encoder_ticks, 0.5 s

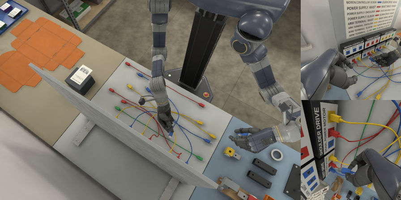R joints -32 19 2 94 18 -66 140, 511 122 120, 46 88 -8, 17 -17 -97, 1, tips 15 36 124, 16 59 125, 7 45 63, -10 42 56, -22 42 51. L joints 77 53 -37 90 95 -100 -6, 424 356 271, -3 -61 -79, -95 26 -17, 12, tips 14 -28 124, 15 -66 126, 6 -43 74, -10 -40 66, -22 -39 60. Torso joints 530. Base. Camera 739 180 1056, -31 -23 -92, -54 84 -3
1687,2264,2071,3114,2249,1295,3643,1,15,36,124,16,59,125,7,45,63,-10,42,56,-22,42,51,2926,2645,1627,3072,3126,913,1984,12,14,-28,124,15,-66,126,6,-43,74,-10,-40,66,-22,-39,60,530,0,0,2048

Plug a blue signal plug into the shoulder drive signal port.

1718,2285,2132,2994,2337,1365,3708,0,17,51,118,19,45,119,7,45,63,-10,42,56,-21,42,51,2926,2645,1627,3072,3126,913,1984,11,14,-27,124,15,-66,126,6,-43,74,-10,-40,66,-21,-39,59,530,0,0,2048
